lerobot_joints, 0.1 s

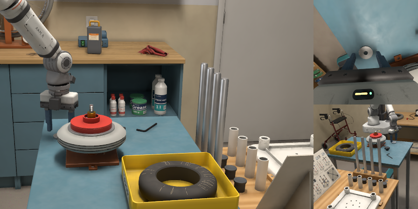R joints -45 38 100 0 41 155, 451 390 33, 0 1 -100, 94 -34 0, 62. Torso joints 489. Base. Camera 511 -932 534, 18 94 -30, 98 -18 4
{"j1.pos": -44.9, "j2.pos": 38.4, "j3.pos": 100.4, "j4.pos": 0.3, "j5.pos": 40.9, "j6.pos": 154.6, "grip.pos": 57, "t1.pos": 488.7, "forward.pos": 0.0, "left.pos": 0.0, "turn_left.pos": 0.0}

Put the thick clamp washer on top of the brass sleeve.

{"j1.pos": -44.9, "j2.pos": 39.3, "j3.pos": 100.4, "j4.pos": 0.3, "j5.pos": 39.9, "j6.pos": 154.6, "grip.pos": 57, "t1.pos": 488.7, "forward.pos": 0.0, "left.pos": 0.0, "turn_left.pos": 0.0}
